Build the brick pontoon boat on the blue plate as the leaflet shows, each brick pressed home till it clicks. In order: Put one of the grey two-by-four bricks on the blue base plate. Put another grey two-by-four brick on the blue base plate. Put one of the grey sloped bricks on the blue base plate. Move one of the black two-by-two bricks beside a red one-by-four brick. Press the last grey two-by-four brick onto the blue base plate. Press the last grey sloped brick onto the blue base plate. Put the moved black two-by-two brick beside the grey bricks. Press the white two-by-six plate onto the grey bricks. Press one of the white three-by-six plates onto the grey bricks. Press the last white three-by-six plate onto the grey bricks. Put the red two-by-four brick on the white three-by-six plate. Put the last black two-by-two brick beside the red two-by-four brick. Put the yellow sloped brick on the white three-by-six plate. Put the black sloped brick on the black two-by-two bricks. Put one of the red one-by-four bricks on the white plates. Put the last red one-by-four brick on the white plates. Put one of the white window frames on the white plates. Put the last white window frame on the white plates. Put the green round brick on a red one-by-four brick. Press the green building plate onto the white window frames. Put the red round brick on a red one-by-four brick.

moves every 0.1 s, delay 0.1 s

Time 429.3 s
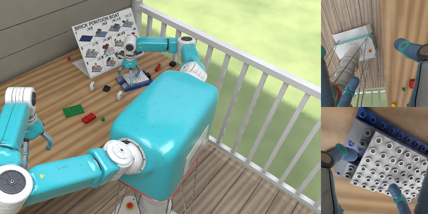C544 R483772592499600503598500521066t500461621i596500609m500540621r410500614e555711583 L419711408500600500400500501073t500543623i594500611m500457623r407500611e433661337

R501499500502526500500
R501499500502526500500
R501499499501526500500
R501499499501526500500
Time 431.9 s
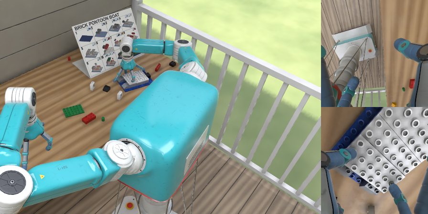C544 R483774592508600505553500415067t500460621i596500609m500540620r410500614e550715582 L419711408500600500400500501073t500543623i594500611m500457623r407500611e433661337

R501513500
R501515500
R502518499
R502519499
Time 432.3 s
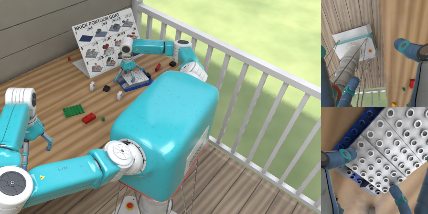C544 R483774592507600505553500415068t500461620i596500609m500542619r410500614e550715582 L419711407500600500400500501073t500543623i594500611m500457623r407500611e433661337

R502522499m500498503
R503524499t500498502
Rm500497504
R502521499t500495504m500499506
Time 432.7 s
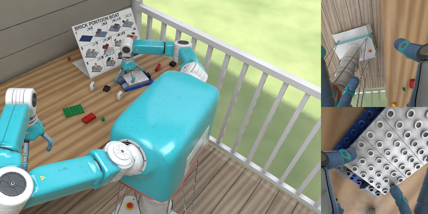C544 R483775592507600505553501415068t500461619i596500609m500542618r410500614e550716582 L419711407500600500400500501073t500543623i594500611m500457623r407500611e433661337

R501511499t500494505m500500507
R501502498t500493505m500501507
R501497499t500493504m500503506
R501493499t500497501
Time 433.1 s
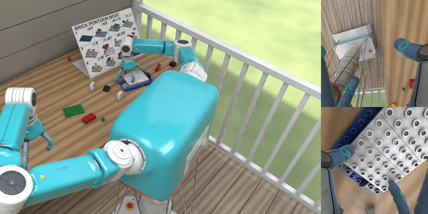C544 R483774592509600504554499416071t500455624i596500609m500539624r410500614e550715582 L419711408500600500400500501073t500543623i594500611m500457623r407500611e433662337

R501494499t500497499m500501501r494500495
Rt500508497i498500501m500485495r496500496
Rt500519495i496500503m500471488r499500499
Rt500503499i501500499m500504498r497500497
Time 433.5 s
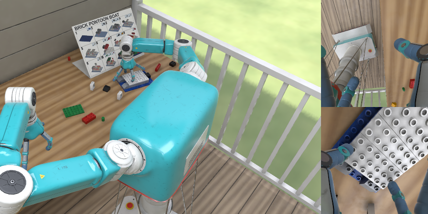C544 R483772592509600504553499415054t500461623i594500610m500529622r407500611e550714582 L419711408500600500400500501073t500543623i594500611m500457623r407500611e433662337

R501498500
R501494500
R500490500
R500492499
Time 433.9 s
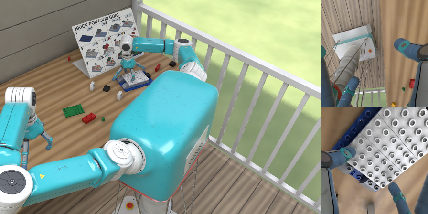C544 R483771592508600504553499415070t500458623i596500609m500541623r404500609e551714582 L419711408500600500400500501073t500543623i594500611m500457623r407500611e433661337

Rt500499500m500502500
R501499500
hold
hold
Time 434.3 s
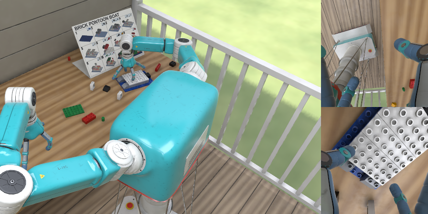C544 R483770592509600504553499415073t500457623i596500608m500543623r404500608e551713582 L419711408500600500400500501073t500543623i594500611m500457623r407500611e433661337

hold
Rt500498501m500502501
Rt500491502m500509502
Rt500482503m500519502
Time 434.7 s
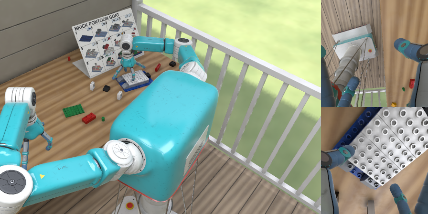C544 R483770592509600504553499415076t500455624i596500608m500544624r404500608e551713582 L419711408500600500400500501073t500543623i594500611m500457623r407500611e433661337

Rt500478500m500525499
Rt500481499m500521498
Rt500488498
Rt500494498
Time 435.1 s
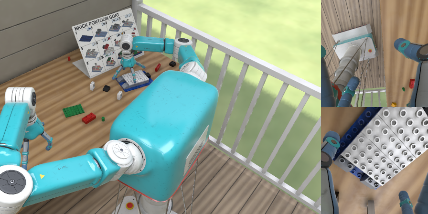C544 R483770592509600504553499415126t500431625i596500608m500570624r404500608e551713582 L419711408500600500400500501073t500543623i594500611m500457623r407500611e433661337

hold
hold
R500488498t500508500m500492500
R498478494t500513500m500488500
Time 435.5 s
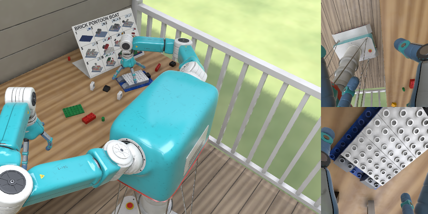C544 R483769592509600504553499415126t500428623i596500608m500573623r404500608e551713582 L419711408500600500400500501073t500543623i594500611m500457623r407500611e433661337

R490476481500498501500t500512500m500489499
R483481467499497501500t500509499m500490499
R478488458499496501500t500506500m500490500
R477495455499495501500t500505500m500488500
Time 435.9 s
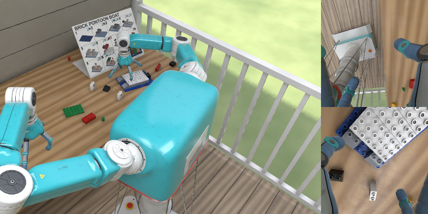C544 R476760579507600504557499418099t500444623i596500608m500556623r404500608e545711582 L419711408500600500400500501073t500543623i594500611m500457623r407500611e433661337

R476498453499495502500t500505500m500488500
R476498453499495502500t500506500m500489500e470504492
R476499454499495501500t500507500m500488500e469502491
R476499454499496501500t500508500m500488500
